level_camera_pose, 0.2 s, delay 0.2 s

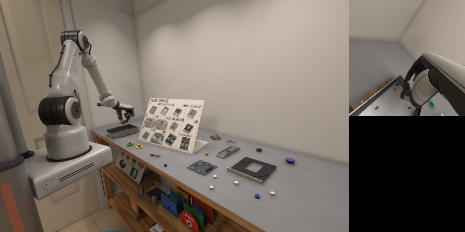R -398 352 1350, 10 97 21, 41 -23 88, 0, tips 24 51 155, 26 79 157, 9 62 96, -14 59 85, -30 58 77. Base. Camera 419, -2 23 97, 100 7 0
R401588587510597521541477588000t500500500i500500500m500500500r500500500l500500500 B500500500

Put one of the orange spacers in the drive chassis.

R399593587t500502499i500497498l501500500
